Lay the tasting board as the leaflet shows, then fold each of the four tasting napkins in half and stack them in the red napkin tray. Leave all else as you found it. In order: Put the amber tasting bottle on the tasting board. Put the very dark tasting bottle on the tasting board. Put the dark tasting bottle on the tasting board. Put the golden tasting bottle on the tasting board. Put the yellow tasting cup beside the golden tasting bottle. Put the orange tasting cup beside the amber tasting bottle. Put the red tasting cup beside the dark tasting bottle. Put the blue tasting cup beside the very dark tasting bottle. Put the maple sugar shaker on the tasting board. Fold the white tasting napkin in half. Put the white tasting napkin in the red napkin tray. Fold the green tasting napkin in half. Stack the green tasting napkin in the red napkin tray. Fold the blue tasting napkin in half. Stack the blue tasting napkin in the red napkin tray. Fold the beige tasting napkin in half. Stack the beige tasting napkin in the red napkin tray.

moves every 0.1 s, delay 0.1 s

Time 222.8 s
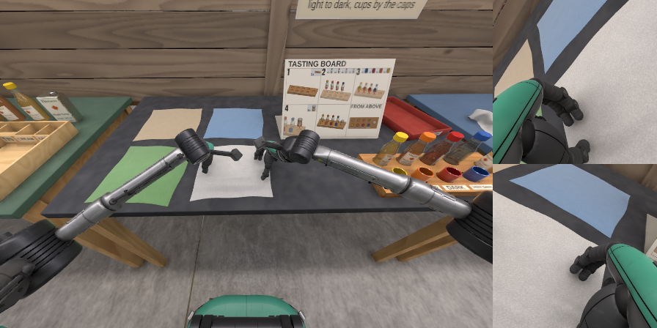C547 R511612352470595501488496599075t514498623i524588625m506587625r490540566l479539559e598568277 L463613350481598503499502400020t516467621i523432624m506432623r491460560l479460554e406583273 E500538

Rt501505501 Lt499517504i501489502m500490503r500500505l500501504
Rt500503500 Lt499526504i501480502m500481503
Rt500504500 Lt499529503i501477501m500478502
Lt500521500i500484500m500486500l500500503
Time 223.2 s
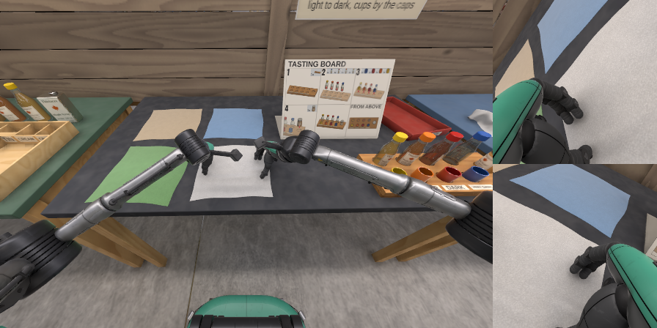C547 R511612352470595500488496599071t515504624i524588625m506590625r490540566l479539559e598568277 L463613350481598503499503400043t515480624i524422625m506422625r491460564l479461558e405583273 E500538

Lt500517499i500492500r499500502
Rm499500500 Lt500513499i500498500m500497500
Rm500499500 Lr500500501
hold
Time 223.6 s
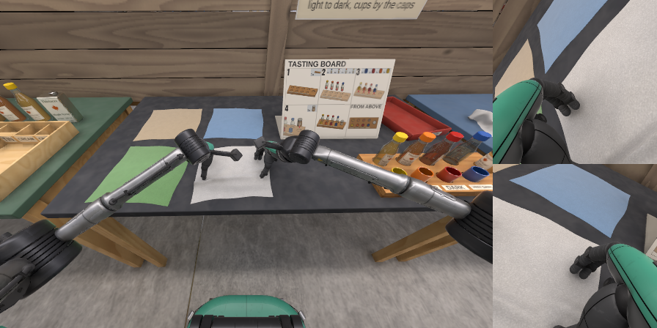C547 R511612352470595500488496599069t515505624i524588625m506590625r490540566l479539559e598568277 L463613350481598503499503400072t515498624i524411625m506412625r490460566l479461560e405583273 E500538

Rm500499500
Lt501501500
R500501500499500500500t500502501m500498500 L500501500499500500500t501500500
R500502500497500500500 L500501500497500500500t501499500
R500502500497500500500 L500501500496500500500
R500502500497500500500t500499500 L500502501497500500500t500497500
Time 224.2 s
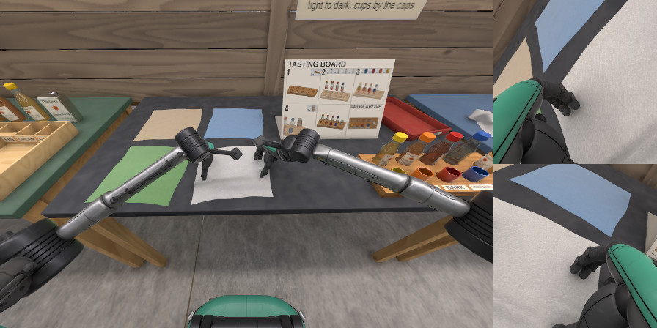C547 R511612352469595499489498599067t515507625i524588625m507590625r490540566l479539559e598568278 L463613350481598500499500400072t515499624i523411625m506412625r490460566l479461560e406583273 E500538

L500502501498500500500t500497500
Rm499497501
Lt500498500
hold
R500503499m499497500
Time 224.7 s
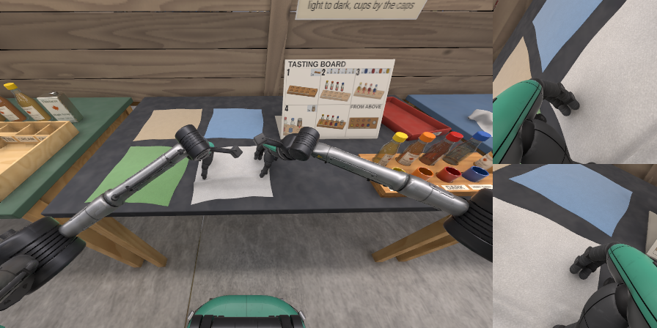C547 R511612353469595498489499599068t515506625i524588625m506589625r490540566l479539559e598567278 L463613351481598499499498400069t515495624i523412625m506412625r490460566l479461560e407583274 E500538

R500503497 L499503498
R500503495m500496500 L499503496i501501500
R500503495 L500502495i501501501
R500503495 L500502495i501503501
R500503494m499495500 L500502495t500500501i501505501
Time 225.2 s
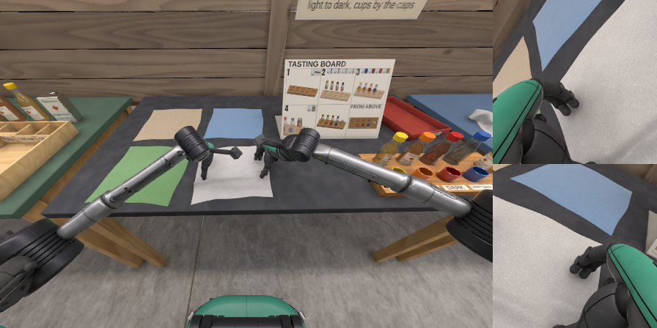C547 R511612351469595498489499599068t515506625i524588625m506590625r490540566l479539559e598567278 L463613349481598499499499400070t515495624i524408625m506412625r490460566l479461560e406583273 E500538

R500503494m499494500 L500502495i501507500
Li501508500
Li500508500
Rm500494500 Lt500503500
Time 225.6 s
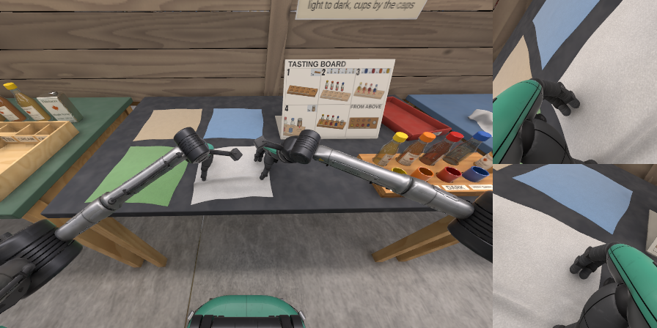C547 R511612350469595498488499599068t515506625i524588625m506590625r490540566l479539559e599568277 L463613348481598499499499400067t515493625i525410625m506412625r490460566l479461560e406583273 E500538

Rm500493500
hold
R501503494 Lt500503499i499506501
R501503485m499494500
R501503484 Li499506501
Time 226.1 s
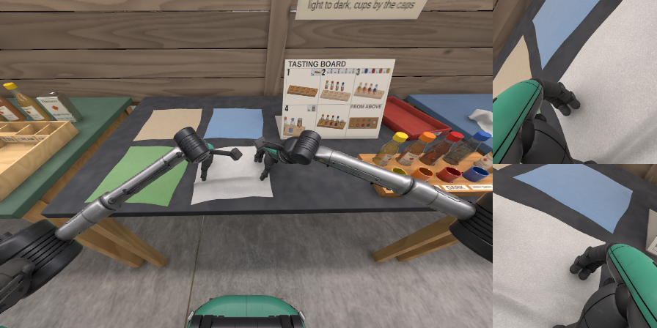C547 R511612349469595498489499599067t515506625i524588625m507588625r490540566l479539559e599568277 L463613348481598499499498400068t515494624i524411625m506412625r490460566l479461560e406583273 E500538

R500503490 Lt500502500
Rm499496500
Li500506500
Li500506500
R500500498m499497500 L499500499
R500494498 L499494499
